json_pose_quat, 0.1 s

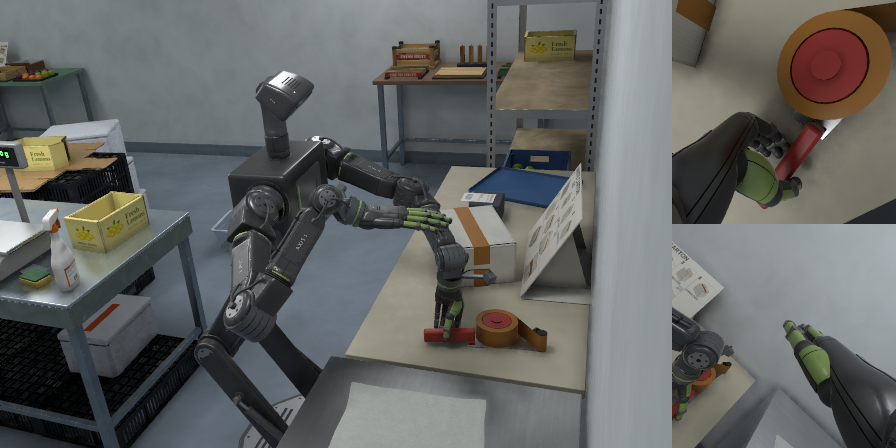R 439 -240 1156, 41 14 -90, 86 27 43, 29, tips 55 104 74, 27 143 97, 4 153 102, -17 145 97, -40 123 85. L 494 -100 827, -12 -52 -84, -2 -85 53, 35, tips 16 -21 125, 21 -71 126, 4 -70 127, -14 -82 123, -29 -81 109. Base. Camera 795 -1515 1845, -35 84 -42, 94 34 -9
{"right": {"position": [0.439, -0.240, 1.156], "rotation": [0.126, 0.576, 0.787, 0.180], "gripper": 0.029, "thumb": [0.055, 0.104, 0.074], "index": [0.027, 0.143, 0.097], "middle": [0.004, 0.153, 0.102], "ring": [-0.017, 0.145, 0.097], "little": [-0.040, 0.123, 0.085]}, "left": {"position": [0.494, -0.100, 0.827], "rotation": [0.275, 0.960, -0.028, -0.054], "gripper": 0.035, "thumb": [0.016, -0.021, 0.125], "index": [0.021, -0.071, 0.126], "middle": [0.004, -0.070, 0.127], "ring": [-0.014, -0.082, 0.123], "little": [-0.029, -0.081, 0.109]}, "base": [0.000, 0.000, 0.000]}

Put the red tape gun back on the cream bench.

{"right": {"position": [0.440, -0.239, 1.156], "rotation": [0.126, 0.576, 0.787, 0.179], "middle": [0.004, 0.154, 0.102], "ring": [-0.017, 0.144, 0.097], "little": [-0.040, 0.123, 0.086]}, "left": {"position": [0.494, -0.099, 0.825], "rotation": [0.274, 0.960, -0.028, -0.055], "gripper": 0.031, "thumb": [0.016, -0.026, 0.125], "index": [0.021, -0.076, 0.127], "middle": [0.004, -0.068, 0.126], "ring": [-0.013, -0.069, 0.121], "little": [-0.027, -0.072, 0.110]}}
